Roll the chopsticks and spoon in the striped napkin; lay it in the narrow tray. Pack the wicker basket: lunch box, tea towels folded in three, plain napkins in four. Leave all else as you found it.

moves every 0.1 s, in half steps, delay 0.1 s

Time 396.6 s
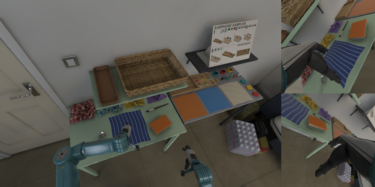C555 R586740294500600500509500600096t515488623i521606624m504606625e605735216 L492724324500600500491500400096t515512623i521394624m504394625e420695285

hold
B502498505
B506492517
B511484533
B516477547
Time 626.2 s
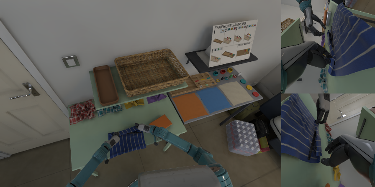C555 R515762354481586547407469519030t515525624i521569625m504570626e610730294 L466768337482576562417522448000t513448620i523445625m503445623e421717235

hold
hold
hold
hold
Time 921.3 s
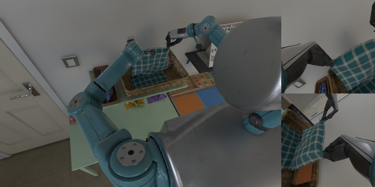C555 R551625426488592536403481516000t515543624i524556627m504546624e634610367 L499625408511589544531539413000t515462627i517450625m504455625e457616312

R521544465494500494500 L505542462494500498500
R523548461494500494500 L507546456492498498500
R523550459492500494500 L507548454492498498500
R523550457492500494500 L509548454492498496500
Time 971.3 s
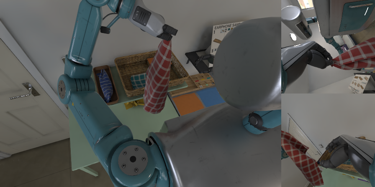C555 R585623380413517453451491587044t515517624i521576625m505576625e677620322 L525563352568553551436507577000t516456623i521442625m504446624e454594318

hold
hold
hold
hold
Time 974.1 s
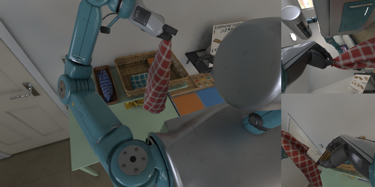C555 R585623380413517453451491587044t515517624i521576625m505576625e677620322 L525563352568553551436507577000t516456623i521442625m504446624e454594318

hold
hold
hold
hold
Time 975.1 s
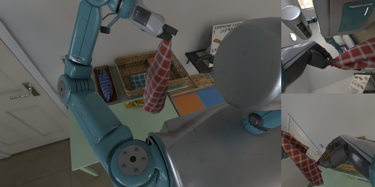C555 R585623380413517453451491587044t515517624i521576625m505576625e677620322 L525563352568553551436507577000t516456623i521442625m504446624e454594318

R458498493496498502500
R450498491496498504500
R444498491496498504500
R442498489496498502500
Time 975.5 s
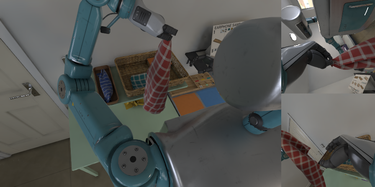C555 R577622379414515452450492587044t515517624i521576625m505576625e675622325 L525563352568553551436507576000t516456623i521442625m504446624e454594318

R444498489496498502500
R450498491496498502500
R462498493496498502500
R472498495
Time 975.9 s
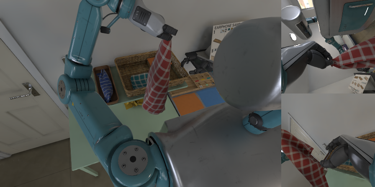C555 R565622377414512450449494586044t515517624i521576625m505576625e670626330 L525563352568553551436507577000t516456623i521442625m504446624e454594318

hold
R496500500
hold
R500500500
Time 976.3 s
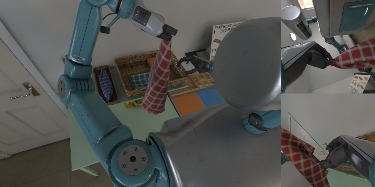C555 R561622376415511449448495585044t515517624i521576625m505576625e668626332 L525563352568553551436507577000t516456623i521442625m504446624e454594318

hold
hold
hold
hold
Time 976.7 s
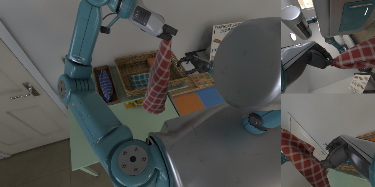C555 R561622376415511449448495586044t515517624i521576625m505576625e668626332 L525563352568553551436507577000t516456623i521442625m504446624e454594318

hold
hold
hold
hold
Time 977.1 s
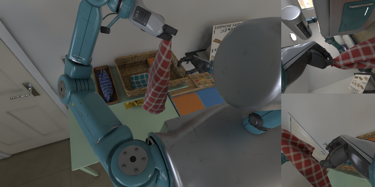C555 R561622376415511449448495586044t515517624i521576625m505576625e668626332 L525563352568553551436507577000t516456623i521442625m504446624e454594318

hold
hold
hold
hold
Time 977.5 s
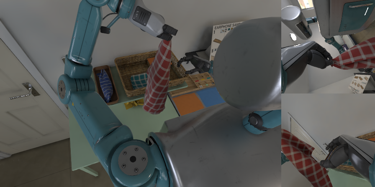C555 R561622376415511449448495586044t515517624i521576625m505576625e668626332 L525563352568553551436507577000t516456623i521442625m504446624e454594318

hold
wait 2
R492496498498506500500
R482492494498512500500t500501500
R474488491498520500500i500499500
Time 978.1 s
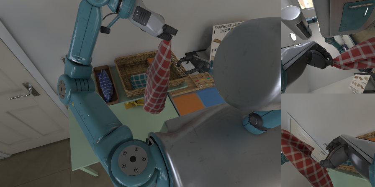C555 R561621376414511451450495586044t515517624i521576625m505576625e669626332 L525563352568553551436507577000t516456623i521442625m504446624e454594318

R468484489496522500500
R468484487498518500500t500504500i500497500m500499500e517426544
R480490490498514500500t500501500i500499500
R488490494498510502500
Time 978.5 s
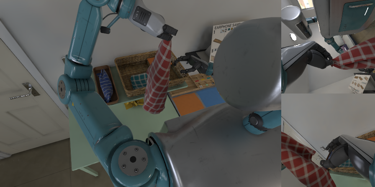C555 R554618374408510462462497592041t515519624i521575625m505576625e672616337 L525562352568553551436507577000t516456623i521442625m504446624e454594318

R486490492498510502500i500501500
R488494494498512500500e493432540
R486492496498518498500e487448534
R478490493496522498500e479472533
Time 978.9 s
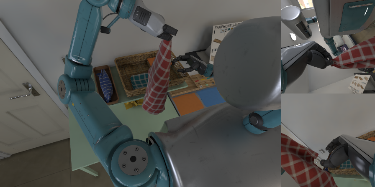C555 R551616373405508470470497595041t515519624i521575625m505575625e672601346 L525563352568553551436507577000t516456623i521442625m504446624e454594318

R476492491496518498500i500499500
R480494492498514498500
hold
hold
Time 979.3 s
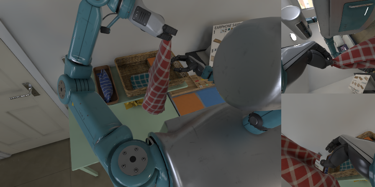C555 R547614372402509483483500599040t515519624i521574625m505575625e667597352 L525563352568553551436507577000t516456623i521442625m504446624e454594318

R500500500500500500500
hold
hold
hold
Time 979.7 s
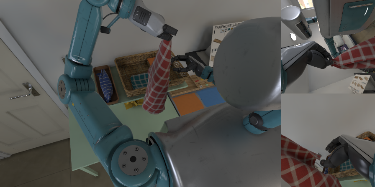C555 R546614372402509484484500599040t515519624i521574625m505575625e667597353 L525563352568553551436507577000t516456623i521442625m504446624e454594318

hold
hold
hold
hold
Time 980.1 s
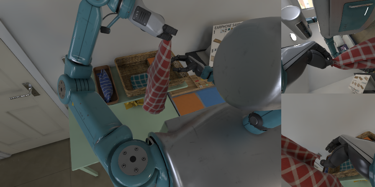C555 R546614372402509484484500599040t515519624i521574625m505575625e667597353 L525563352568553551436507577000t516456623i521442625m504446624e454594318

hold
hold
hold
hold
R492498498500504500500t500501500m499499500
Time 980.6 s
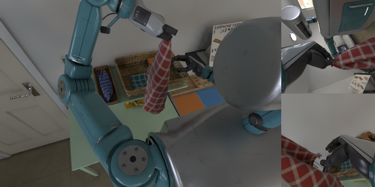C555 R546614372402509484484500599040t515519624i521574625m505575625e667597353 L525563352568553551436507577000t516456623i521442625m504446624e454594318

R482498494500508500500t500503500i500498500
R474496491500512500500t500507499i500495499m500498499
R470494489500514500500t500501500i500499500m500499500
R470494489500516500500
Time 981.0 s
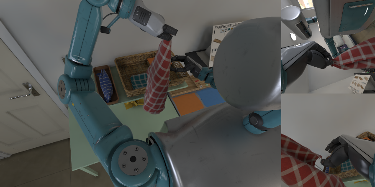C555 R542613371401509491491500600034t515523624i521571625m504574625e663599356 L525563352568553551436507577000t516456623i521442625m504446624e454594318

R472496489500514500500m500499501
R476498491500512500500
R482498492500508500500m500499500
R490498496500504500500
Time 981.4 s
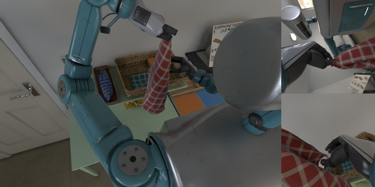C555 R536613370400509500500500600036t515521624i521572625m504573626e653602362 L525563352568553551436507577000t516456623i521442625m504446624e454594318

hold
hold
hold
hold
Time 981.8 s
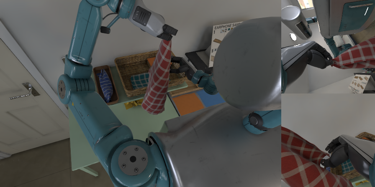C555 R536612369400509501501500600036t515521624i521572625m504572625e651603363 L525563352568553551436507577000t516456623i521442625m504446624e454594318

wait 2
Rt500501500i500499500
Rt500506499i500496499m500498499
Rt500502500i500498500m500497500
Rt500503500i500498500m500499500
Rt501508499i500495500m500497500
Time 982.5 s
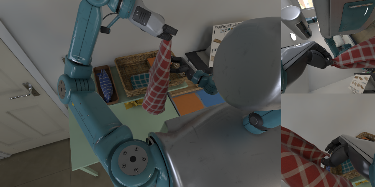C555 R536612369400509501501500600031t515524624i521570625m504570625e651603363 L525563352568553551436507577000t516456623i521442625m504446624e454594318

Rt500501500i500499500m500499500
Rt500505499i500497499m500497499
Rt499497500i500501500m500501500
Rt500504500i500497500m500499500
Rt500499501i500500501m500499501
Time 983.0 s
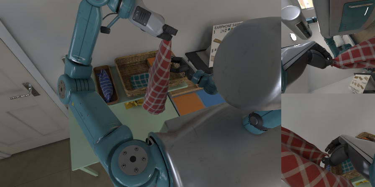C555 R536612369400509501501500600023t516529623i521567624m504568624e651603363 L525563352568553551436507577000t516456623i521442625m504446624e454594318

Rt500502500i500499500m500499500
Rt500508498i500495499m500496499
Rt500501500i500497500m500496500
Rt500501500i500499500m500499500
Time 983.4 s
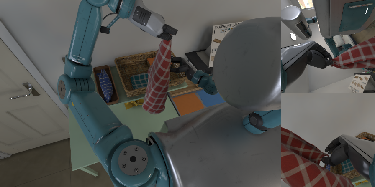C555 R536612369400509501501500600020t515531623i521565625m504567625e651603363 L525563352568553551436507577000t516456623i521442625m504446624e454594318

Rt500497502i500501501m500500501
Rt500500501i500499500
Rt500505499i500495499m500497500
Rt500502500i500497500m500495500
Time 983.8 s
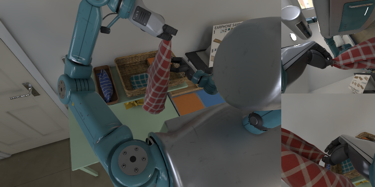C555 R536612369400509501501500600018t515531624i521563625m504565625e651603363 L525563352568553551436507577000t516456623i521442625m504446624e454594318

Rt500504499i500498500m500499500
Rt501508498i500496499m500498499
Rt500501500i500499500m500499500
Rt500503499i500497499m500497499
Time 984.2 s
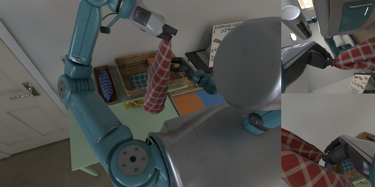C555 R536612369400509501501500600009t516536623i521559625m504562625e651603363 L525563352568553551436507577000t516456623i521442625m504446624e454594318

Rt499498502i500499501m500496501
Rt500501500i500499500m500499500
Rt499498501i500501501m500499500
Rt500502500i500499500m500499500
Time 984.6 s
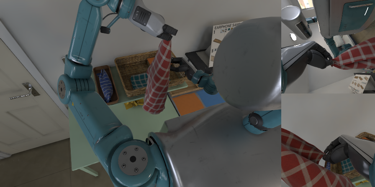C555 R536612369400509501501500600006t515537624i521558625m504559625e651603363 L525563352568553551436507577000t516456623i521442625m504446624e454594318

Rt500506498i500496499m500497499
Rt501511497i500493498m500496499
Rt501512496i500492497m500495498
Rt501511496
Rt501511496i499491497m500497499
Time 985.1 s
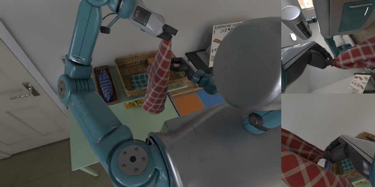C555 R536612369400509501501500600000t516541623i521556625m504554624e651603363 L525563352568553551436507577000t516456623i521442625m504446624e454594318

hold
hold
hold
Rt502512495m500498499
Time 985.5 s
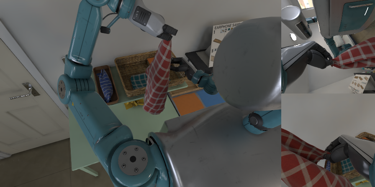C555 R536612369400509501501500600000t515542623i521555625m504554624e651603363 L525563352568553551436507577000t516456623i521442625m504446624e454594318

hold
hold
hold
Rt502512496
hold
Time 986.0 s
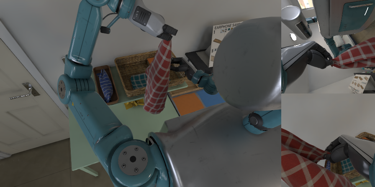C555 R536612369400509501501500600000t515542623i521556625m504554624e651603363 L525563352568553551436507577000t516456623i521442625m504446624e454594318

hold
Ri499490496m501497499
hold
hold
hold
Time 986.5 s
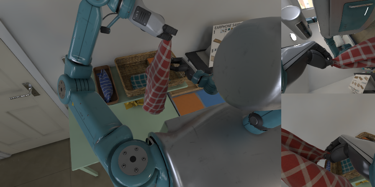C555 R536612369400509501501500600000t515542623i521556625m505553624e651603363 L525563352568553551436507577000t516456623i521442625m504446624e454594318

hold
hold
hold
hold
hold
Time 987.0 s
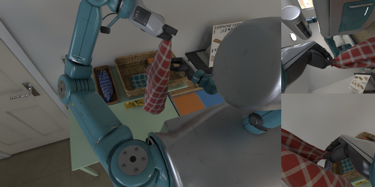C555 R536612369400509501501500600000t515542623i521556625m505553624e651603363 L525563352568553551436507577000t516456623i521442625m504446624e454594318

hold
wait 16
R516498508502490496500 L504500510498490502500
R532498515506480492500 L509502522498480502500
R542496519508474490500 L511502526498476502500
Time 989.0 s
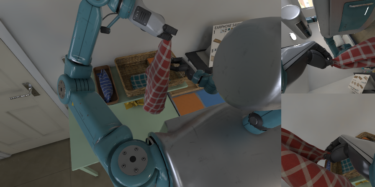C555 R537612370401510499499499600000t515542623i521556625m505553624e653602362 L525563353566554553434508575000t516456623i521442625m504446624e454593318

R542496519508472490500 L511504526496476502500e490492492
R540494519506474490500 L509504524496476502500
R536492519506474490500 L505504524496474502500
R534492517508474490500 L505506522498474502500
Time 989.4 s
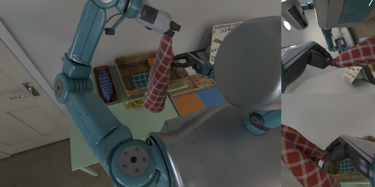C555 R546612373403518481480495598000t515542623i521556625m505553624e667593353 L527563359555556562422508562000t516456623i521442625m504446624e452592317

R532492515508472492500 L506506520498476502500
R530490515508472492500 L504506518496476502500
R528492515506474490500e508506488 L502508516496474502500
R522490515506474488500e502510496 L498508514498474502500
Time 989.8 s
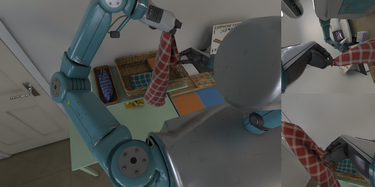C555 R553610376410525463460492591000t515542623i521556625m505553624e672591348 L527565364541559570412508546000t516456623i522442625m504446624e451590316

R518492516508474488500e496508504 L496508510498476502500
R514490514508474490500 L494508508496476502500
R512486514508476490500 L494508506496476502500
R512484510514490490500 L492510502496476500500
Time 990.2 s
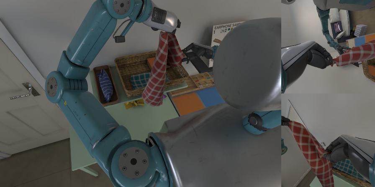C555 R558609379421535449443491582000t515542623i521556625m505553624e672592348 L526567367527561575404507529000t516456623i522442625m504446624e449588314

R510482508522506489500 L488510500496474498500
R512476506528514489500 L486510498496474496500
R514472504528514489500 L486508498496474496500
R512468504526514489500 L486508498494476498500
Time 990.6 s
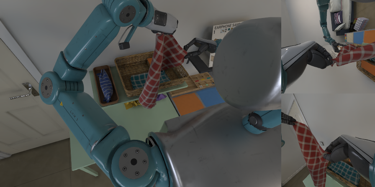C555 R560605381425548455442484580000t515542623i521556625m505553624e673588347 L523569367513563577401509510000t516456623i522442625m504446624e447587312

R512464506526514489500 L486510500494474498500
R512460504526514489500 L486510500494474498500
R510458504528514489500 L486508498494474498500
R508458502528514489500 L488506498494474496500
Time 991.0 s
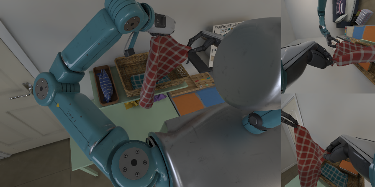C555 R563598383425561473449473582000t515542623i521556625m505553624e676583344 L520571367500566575401510490000t516456623i522442625m504446624e445585310

R506458502526514489500 L490506500496474496500
R504456504526514489500 L492504502496476498500
R502458504528514489500 L494502504494476498500
R500462502528514489500 L494498504494474498500
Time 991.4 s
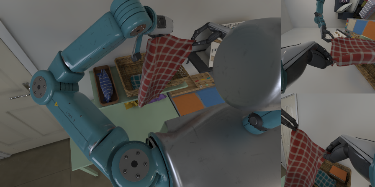C555 R565589384429570494454461580000t515542623i521556625m505553624e677580342 L517572367487569571405512472000t516456623i522442625m504446624e445583310

R500464502526514489500 L496496504496476498500
R498464504520514494500 L496492506498484498500
R496466504516514496500 L496488506498492496500
R496464504514514494500 L494486506498496496500
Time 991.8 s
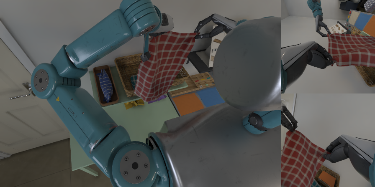C555 R565581385435574514460450576000t515542623i521556625m505553624e675577344 L516572368477572566411512456000t516456623i522442625m504446624e447579312

R496462504514516494500 L494484508
R496460504512516496500e482474516 L494480508500498498500
R496460506512514496500 L496478508500496496500
R496458506514514494500 L496474508
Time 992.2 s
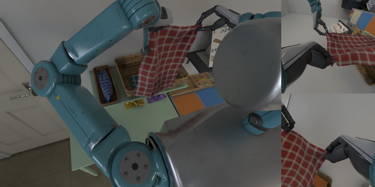C555 R564573387440575529466444575000t515542623i521556625m505553624e672573348 L514568369478573565412514454000t516456623i522442625m504446624e448577312

R494458506514514494500 L496472510500498498500
R494456508512514496500 L494470510500498496500
R494454508512514496500 L494468510500496496500
R494456508514514496500 L496464510
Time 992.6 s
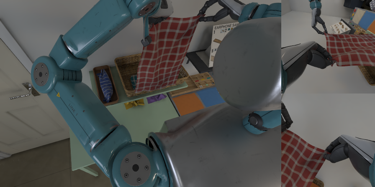C555 R563564389446573541471438573000t515542623i521556625m505553624e667567352 L514563371478574564414516452000t516456623i522442625m504446624e449574313

R494458506512514496500 L496466510500498498500
R496474504508508496500 L498478506500498498500
hold
hold
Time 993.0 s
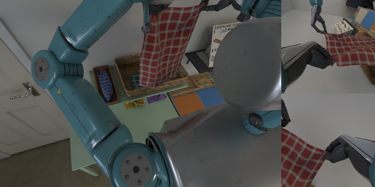C555 R563556391453572552475433570000t515542623i521556625m505553624e661562355 L513556373478574563415517450000t516456623i522442625m504446624e451570314

hold
hold
hold
hold
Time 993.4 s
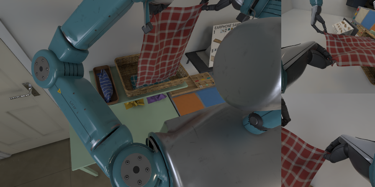C555 R563556391453571552475433570000t515542623i521556625m505553624e661562355 L513556373478574563415517450000t516456623i522442625m504446624e451570314

hold
hold
hold
hold
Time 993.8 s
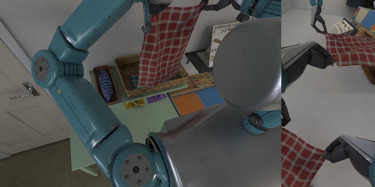C555 R563556391453571552475433570000t515542623i521556625m505553624e661562355 L513556373478574563415517450000t516456623i522442625m504446624e451570314

hold
hold
hold
hold
